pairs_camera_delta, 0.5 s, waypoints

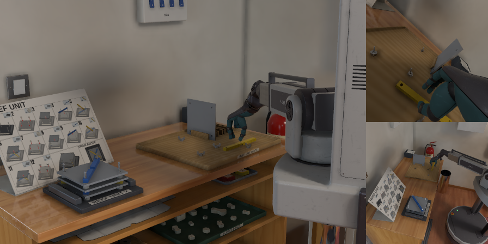R 215 59 2028, 1 97 26, -71 -17 68, 28, tips 15 26 122, 24 69 123, 6 69 123, -8 32 78, -18 32 70. Base. Camera 627, -1 -97 -25

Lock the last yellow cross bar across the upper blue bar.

position x=-1 y=+27 z=+7 grip=-1 thumb thumb_x=+0 thumb_y=+0 thumb_z=+0 index index_x=+0 index_y=+0 index_z=+0 middle middle_x=+0 middle_y=+0 middle_z=+0 ring ring_x=+0 ring_y=+0 ring_z=-1 little little_x=+1 little_y=+0 little_z=+0 | base forward=+0 left=+0 turn_left=+0.0
